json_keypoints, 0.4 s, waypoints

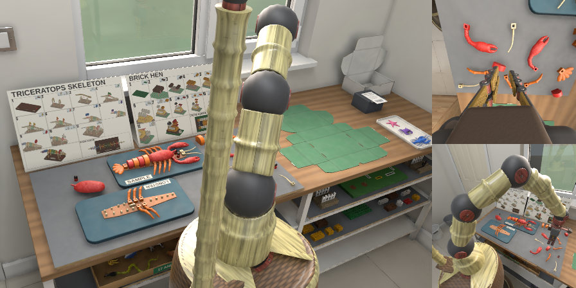R 388 -482 105, 0 1 -100, 98 -18 0, 26. Base. Camera -407 604 1000, 56 -61 -56, -69 -72 9
{"arm": {"points": [387.9, -482.6, 225.3, 365.8, -477.5, 105.3, 411.0, -485.7, 105.4]}, "base": [0.0, 0.0, 0.000]}

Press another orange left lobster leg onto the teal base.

{"arm": {"points": [380.5, -527.2, 199.3, 357.9, -527.0, 79.2, 403.9, -527.2, 79.4]}, "base": [0.2, 0.1, 0.000]}
